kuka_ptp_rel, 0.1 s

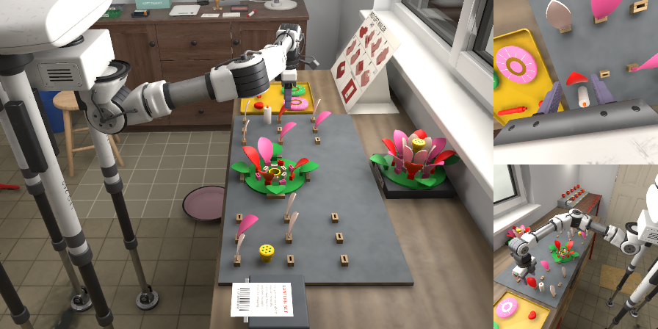R joints 4 103 -95 82 103 -88 76, 711 348 97, 0 -1 -100, 0 -100 1, 55. Torso joints 532. Base. Camera 628 -945 733, -4 82 -57, 100 3 -3

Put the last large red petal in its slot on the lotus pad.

PTP_REL {A1 0.04, A2 -0.51, A3 -0.26, A4 0.23, A5 -0.50, A6 0.37, A7 0.16}
GRIP(58.1)
